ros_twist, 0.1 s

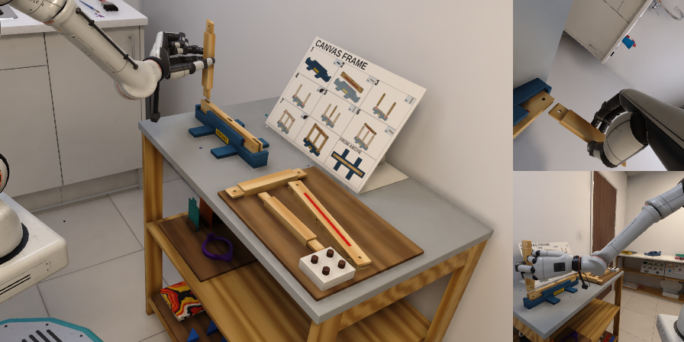R 752 47 196, 95 -31 2, 31 95 -1, 27, tips 21 42 177, 34 90 178, 8 90 177, -15 61 79, -32 60 72. Base. Camera -251 -862 671, 70 48 -52, 61 -79 10

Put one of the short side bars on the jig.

twist: {linear: {x: 0.000, y: 0.000, z: 0.000}, angular: {x: 0.00, y: 0.00, z: 0.00}}
gripper: {position: 0.013}
thumb: {thumb_x: 0.000, thumb_y: 0.000, thumb_z: 0.000}
index: {index_x: 0.000, index_y: 0.000, index_z: 0.000}
middle: {middle_x: 0.000, middle_y: 0.000, middle_z: 0.000}
ring: {ring_x: 0.000, ring_y: 0.000, ring_z: 0.000}
little: {little_x: 0.000, little_y: 0.000, little_z: 0.000}
cmd_vel: {linear: {x: 0.000, y: 0.000}, angular: {z: 0.00}}
